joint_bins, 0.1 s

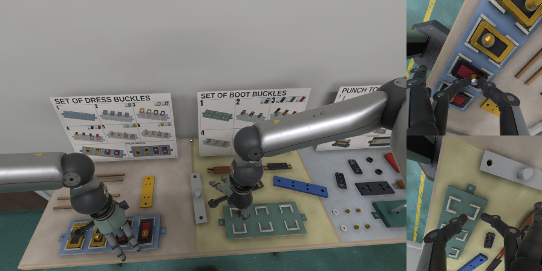R joints 89 30 -113 124 -70 -14 154, 373 -117 80, 1 1 -100, 89 46 1, 24, tips 0 -22 145, 23 102 129, 0 20 146, -23 98 133. L joints 84 56 -117 129 -67 -23 9, 340 252 46, 1 1 -100, 87 49 1, 11, tips 0 15 145, 23 -89 139, 0 -13 147, -23 -89 139. Torso joints 791. Base. Head -3 49. Camera 133 -3 715, 66 -3 -75, -5 -100 0

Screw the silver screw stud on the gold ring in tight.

128 128 128 128 128 128 128 49 128 128 128 128 128 128 128 128 128 128 128 128 130 127 125 128 130 128 85 0 128 128 128 128 128 128 128 128 128 128 128 128 129 128 128 128 128 128
